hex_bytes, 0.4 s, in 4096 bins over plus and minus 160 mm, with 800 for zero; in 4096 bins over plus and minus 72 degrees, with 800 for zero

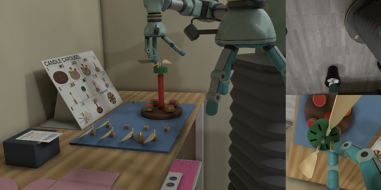R 47 147 1277, 0 100 0, -89 0 46, 75, tips 0 -119 120, 7 4 147, -8 4 147. L 168 134 522, 0 100 0, -15 0 99, 142, tips 0 82 147, 71 -41 147, -71 -41 147. Base. Camera 389, -1 23 97, 100 4 0

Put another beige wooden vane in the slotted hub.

80B7F586E800800800944800800800800800800800800800800800800800800800000800800800800800800800800800800800800
